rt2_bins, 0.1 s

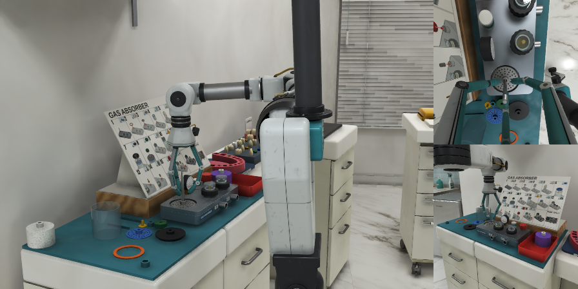R 391 -531 101, 0 0 -100, -66 75 0, 30, tips 0 -21 199, 19 11 200, -18 11 199. Base. Camera -52 1100 665, 19 -95 -24, -98 -20 -1

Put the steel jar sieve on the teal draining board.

0 128 128 128 128 128 128 212 128 128 128 128 128 128 128 128 128 128 128 128
